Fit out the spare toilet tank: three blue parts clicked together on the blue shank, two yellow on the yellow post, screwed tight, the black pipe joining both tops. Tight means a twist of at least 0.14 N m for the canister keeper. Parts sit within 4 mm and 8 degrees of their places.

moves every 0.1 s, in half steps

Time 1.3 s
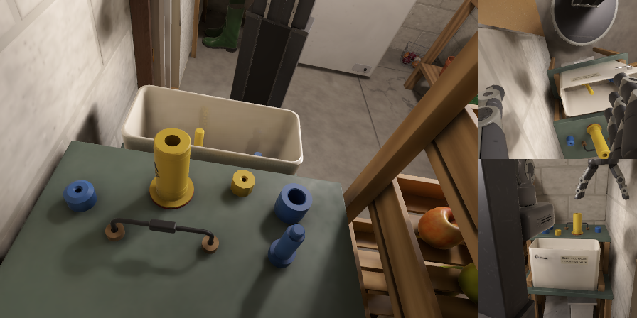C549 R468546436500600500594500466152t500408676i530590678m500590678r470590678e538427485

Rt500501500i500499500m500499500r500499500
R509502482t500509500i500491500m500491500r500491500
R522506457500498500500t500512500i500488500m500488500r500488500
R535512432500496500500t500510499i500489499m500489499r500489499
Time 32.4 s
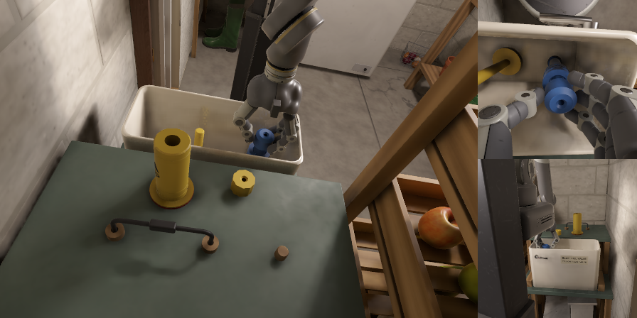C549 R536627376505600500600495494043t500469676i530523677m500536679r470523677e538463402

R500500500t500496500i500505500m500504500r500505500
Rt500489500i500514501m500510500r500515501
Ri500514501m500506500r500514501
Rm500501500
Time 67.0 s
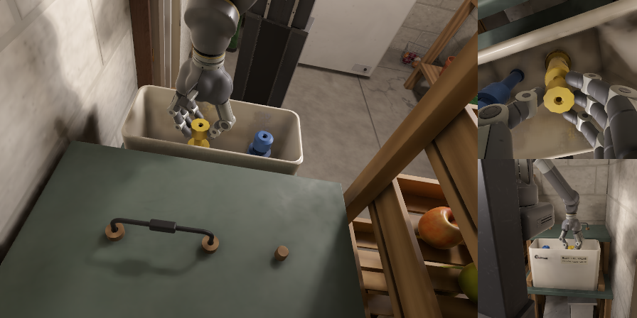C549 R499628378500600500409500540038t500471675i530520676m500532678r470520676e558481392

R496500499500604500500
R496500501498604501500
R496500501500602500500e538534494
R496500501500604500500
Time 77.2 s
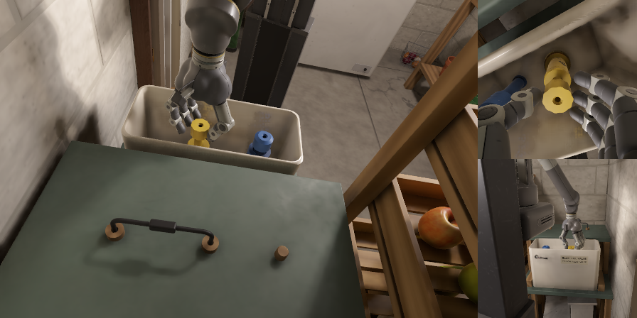C549 R498627378500600500415500553045t500465676i530532678m500533678r470532678e549475394

R499500498500468500500t500499500i500501500m500501500r500501500
R501500502500522500500t500504498i500501499m500498498r500502499
R501500504500574500500t500510496i500499498m500494497r500500498
R501502502500602500500t500511496i500496498m500493498r500497498
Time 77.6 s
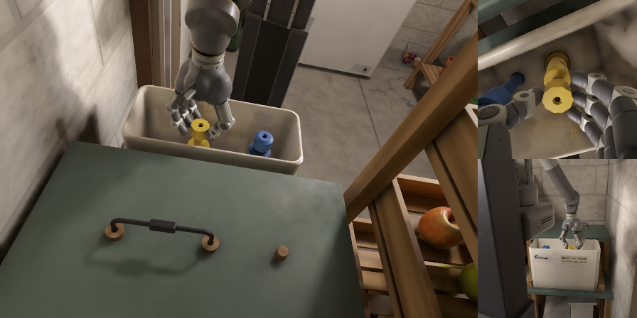C549 R498627378500600500412500547040t500468675i530527678m500531678r470528677e551476394

R499500498500608500500t500511497m500493499r500496499
R497500499500606500500
R496500499500606500500t500512497i500497500m500490498r500497500
R496500501500604500500i500497500m500488498r500497500e544536492
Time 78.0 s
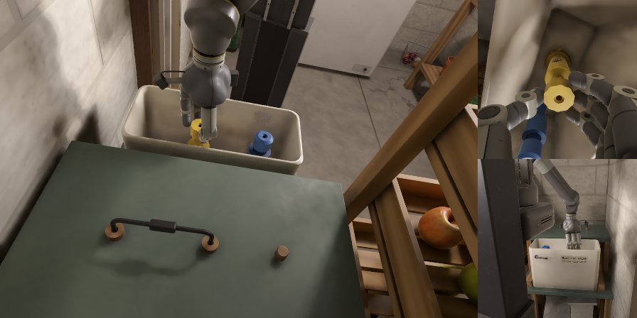C549 R499628378501600500483500599038t500471674i530523676m500532678r470523676e560483392

R492500502501604502500i500497500
R495502504501604502500i500498500r500498500
R495502504500602500500m500487497
R494502506500586500500t500512497i500499500
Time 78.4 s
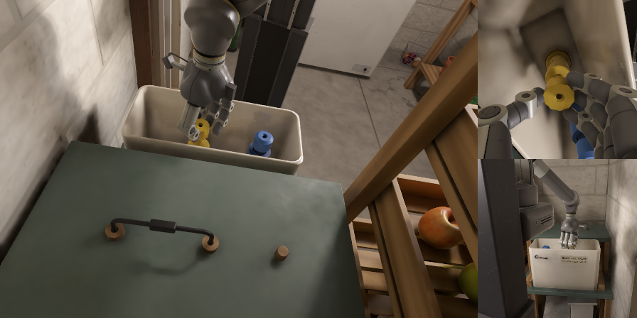C549 R499627377500600500558500582037t500471675i530521676m500531678r470521676e569490391

R497502505500546500500i500499500r500499500
Ri500499500
hold
hold
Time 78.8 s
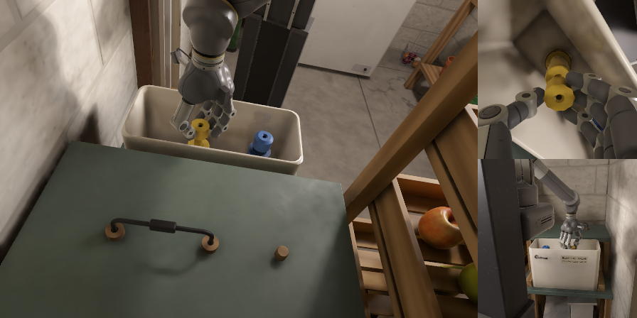C549 R498627377500600500573500568038t500471675i530520676m500532678r470520676e570492391

R500500500
hold
R499500503
Rt500513496i500498499m500485496r500499500
R500500500
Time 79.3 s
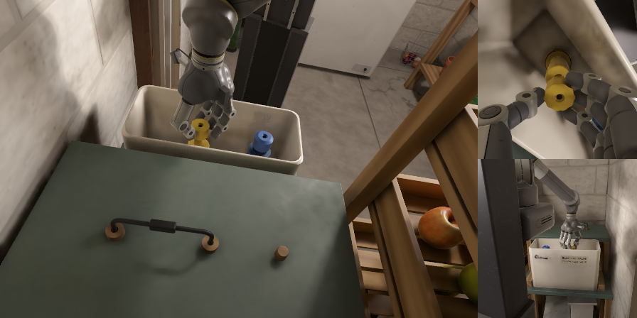C549 R498627377500600500573500568037t500472675i530520676m500532678r470519676e570492391

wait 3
Rt500510497m500488497
R499500504t500504499i500499500m500495499
R499500509t500499500i500501500m500501500r500501500
Rt500498500i500502500m500502500r500502500
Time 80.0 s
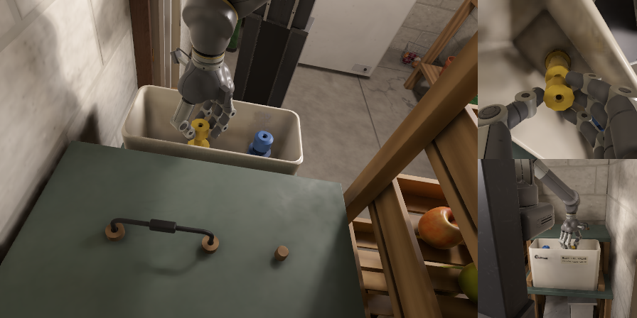C549 R498627377500600500573500569039t500470675i530520676m500533678r470519676e570492391

Rt500498500i500504500m500503500r500504500
Rt500497500i500505500m500504500r500505500
Rt500492500i500513501m500506500r500513501
Rt500491500i500512502m500503500r500513502
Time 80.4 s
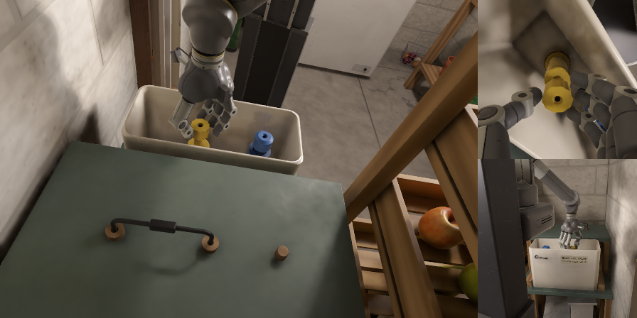C549 R498627378500600500573500568049t500465675i530526676m500537678r470526676e570492391

Rt500494501i500510502m500500499r500510502
Rt500499500i500505501m500499500r500505501
Rm500499500r500503500
Rt500501500
Ri500501500r500501500
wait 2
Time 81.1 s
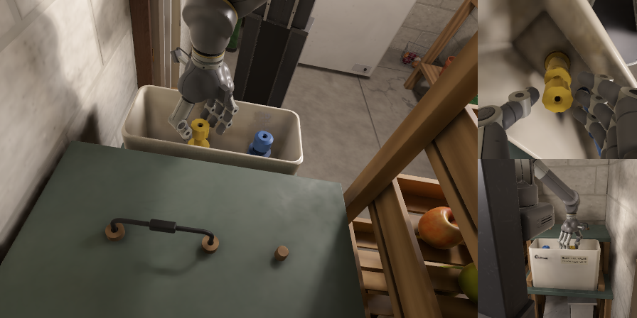C549 R498627378500600500573500568053t500461676i530537678m500537678r470537678e570492391

R500500500500458500500e466462505
R500500500500414500500
R498498501500398500500
R501500502500396500500
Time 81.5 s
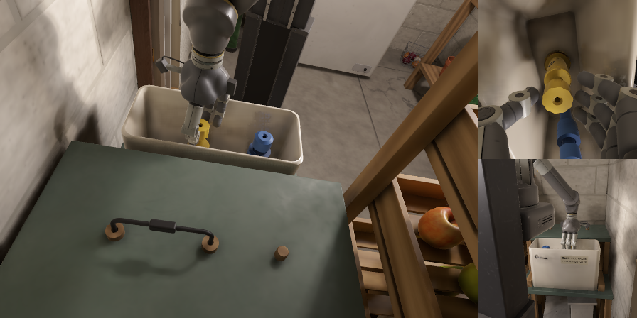C549 R498627378500600500529500596053t500461676i530537678m500537678r470537678e562484392

R502500499500396500500
R500500500500394500500
R500498500500394500500
R500498500500394500500t500502500i500497500m500497500r500498500
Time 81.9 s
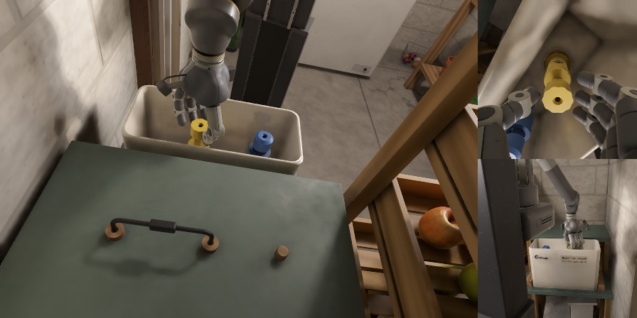C549 R498627378500600500441500581053t500461676i530537678m500537678r470537678e552477394

R500500500500394500500t500511500i500489500m500489500r500490500
R500500500500398500500t500512500i500488500m500488500r500489500
R500500500500432500500t500512500i500489500m500489500r500489500
Rt500501499i500501500m500499499r500502500
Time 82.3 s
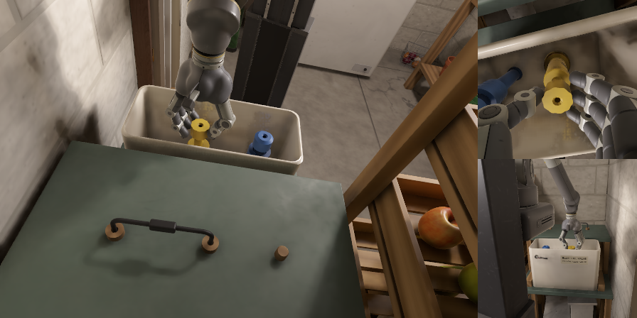C549 R498627378499600500405500532039t500468677i530524678m500531680r470526678e543472396

R501500502501532497500t500506497i500501499m500496498r500502499
R501500502499582498500t500511495i500499498m500492496r500499498
R500500500500604500500t500512496m500491497
R498500501500608500500t500513496i500495499m500488497r500494499
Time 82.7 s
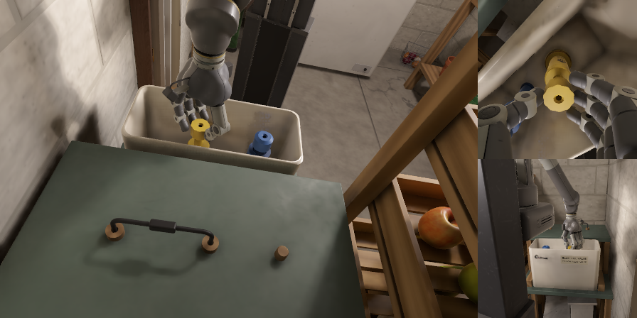C549 R499628378501600500440500580038t500470675i530524676m500532678r470526676e549475395

R495500497501608502500t500512497r500496500
R494500500500610500500
R496500501500608500500t500512497i500498500m500487497
R492502502501606502500r500499500
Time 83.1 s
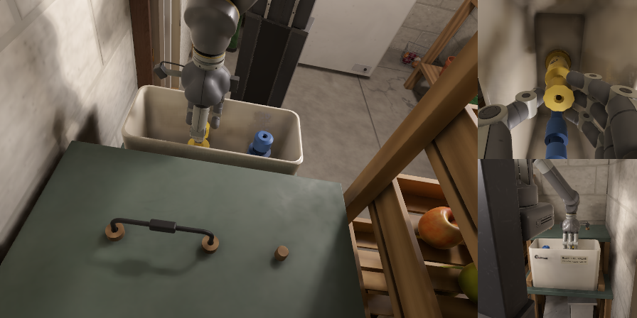C549 R499627378500600500518500598037t500471675i530521676m500532678r470522676e559482392

R497502503500604500500t500513497
R495502506500602500500i500499500m500486497r500499500e540536494
R492502509503576501500
R497502505502534499500
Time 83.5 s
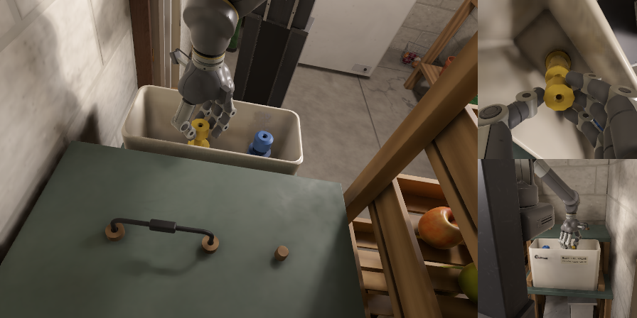C549 R499627377500600500572500569037t500471675i530520676m500531678r470521676e567489391

R498502507
hold
Rt500512496
Rt500506499m500494499
R497500509t500499500m500501500
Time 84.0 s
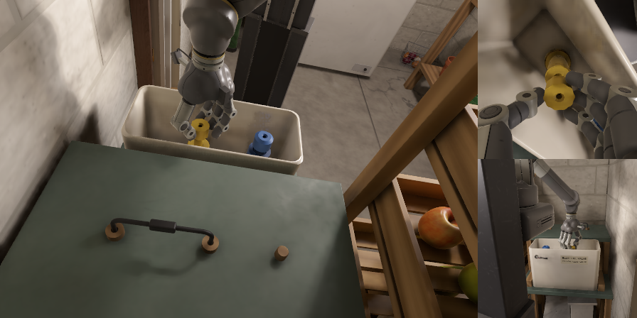C549 R499627377501600500573500568037t500471675i530520676m500532678r470521676e567489391

Rt500498500i500502500m500502500r500502500
Rt500498500i500503500m500503500r500503500
Rt500498500i500505500m500504500r500505500
Rt500493500i500513501m500507500r500511501
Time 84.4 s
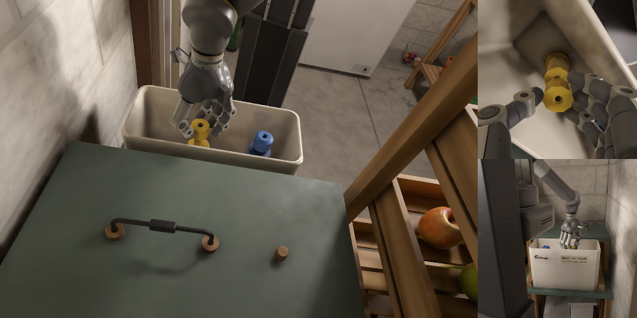C549 R498627378500600500573500568044t500467676i530523676m500535678r470524676e567489391

Rt500492499i500513501m500504499r500511501
Ri500510501m500500499r500509501
R500494500t500498500i500505501m500498500r500505501
R499470498r500503501
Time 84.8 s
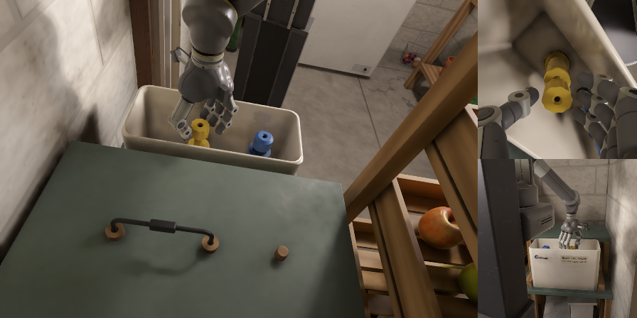C549 R498627378500600500573500568054t500460675i530535677m500538678r470535677e567488391

R499444492500494500500t500503501i500497501m500497501r500497501
R497440470500464500500t500511500i500489500m500489500r500489500
R493448444500432500500t500512500i500489500m500488500r500489500
R488456430502412499500t500503499i500499499m500498499r500499499
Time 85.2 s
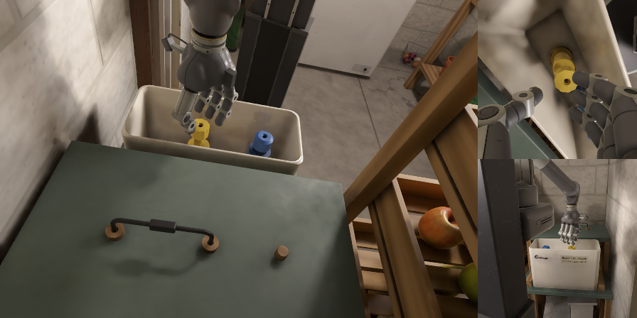C549 R498615372500600500552500585037t500468676i530528678m500529678r470528678e566479395

R490460428502402499500t500507498i500497499m500496499r500497499
R492462427500398500500t500501500i500499500m500499500r500499500
R492464427500398500500t500506499i500496500m500495500r500496500
R491468425500398500500t500510498i500494499m500494499r500494499
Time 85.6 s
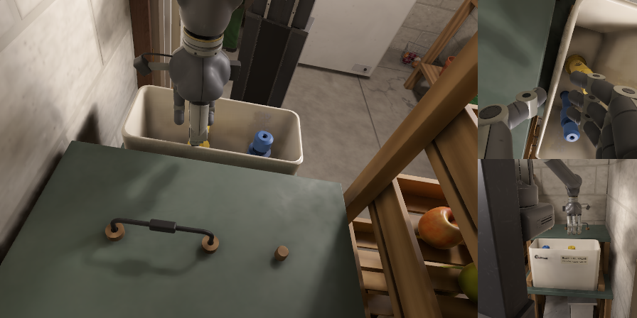C549 R495606355500600501477499597031t500472675i530526678m500526678r470526678e558473397

R489470426500398500500t500501501i500499500m500499500r500499500
R489470426501398502500t500502500i500499500m500498500r500499500
R491470425501398502500t500496502i500502501m500502501r500502501
R492474423500398500500r500501501
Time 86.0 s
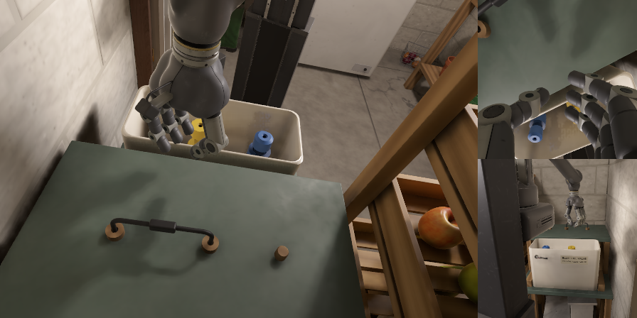C549 R493600339497600502414497551024t500476675i530524678m500523678r470524677e548472396

R490476423500400500500
R488480424498400501500
R490482423498398501500
R490486421498398501500
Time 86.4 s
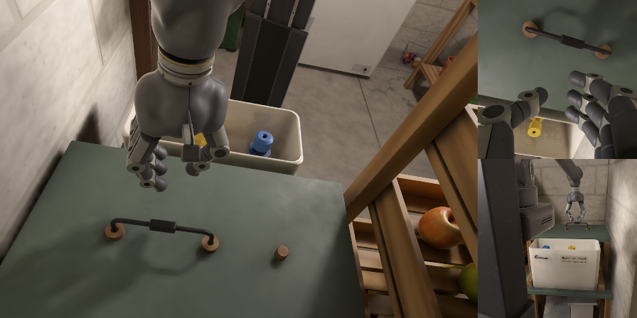C549 R491595323497600500401497485028t500474676i530525678m500525678r470525678e537476394

R490494423498398501500
R490506434498398501500
R492516448498398501500e460542486
R496524468497398499500e464532493
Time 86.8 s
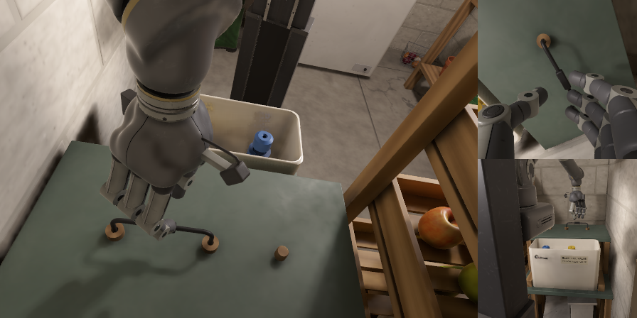C549 R489596306497600497450496413028t500473676i530525678m500525678r470525678e527485391

R499528484497404499500
R499518496497442499500
R499504498498482501500
R500498500498498501500
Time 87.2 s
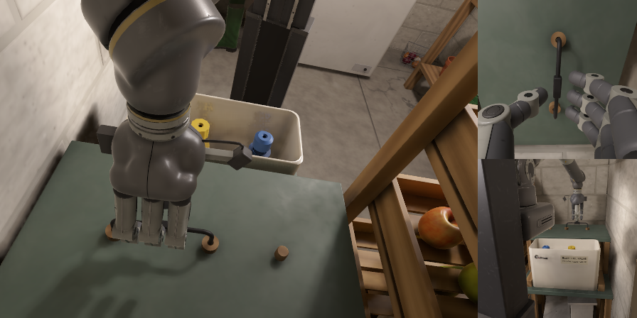C549 R488599304500600495494495400028t500473676i530525678m500525678r470525678e522488390

hold
hold
R501510502
R501518502
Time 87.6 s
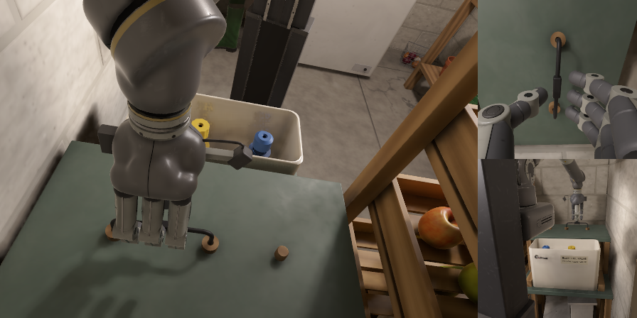C549 R488600304500600495494495400028t500473676i530525678m500525678r470525678e522488390

R500524500
R499526498t500505500i500496500m500495500r500495500
R500522500i500495500
R500516500t500506500i500495500m500494500r500495500
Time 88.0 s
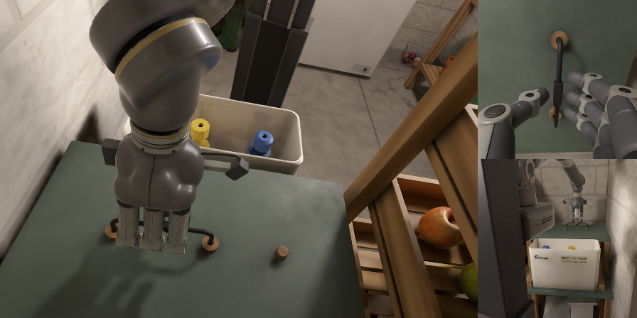C549 R488605304500600495494495400024t500475676i530523678m500522678r470522678e521491389

R500508500t500506500i500495500m500494500r500495500
R501504502t500506500i500495500m500494500r500495500
Rt500506500i500495500m500494500r500495500
Rt500501500i500495500m500499500r500494500
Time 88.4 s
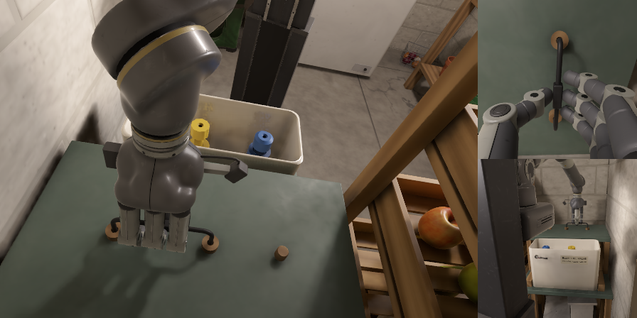C549 R488607304500600495494495400011t500482676i530516678m500516679r470516678e521492389

Ri500495500r500494500
R500502500i500495500m500499499r500494500
Ri500498500r500500499
Rt500510496i500498498m500495498r500496498
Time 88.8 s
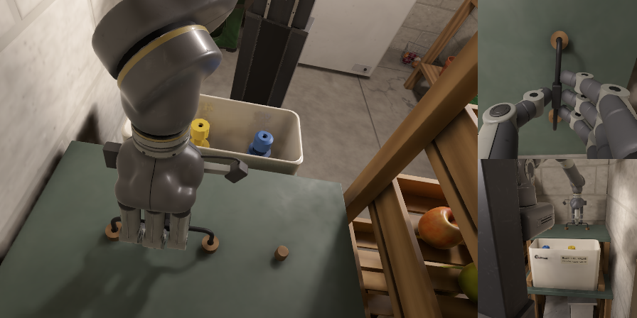C549 R488607304500600495494495400012t500481677i530512679m500516678r470512679e521492389

Rt500517493i500494497m500491497r500493497
Rt500521491i500491496m500489496r500489496
Rm500489496
hold
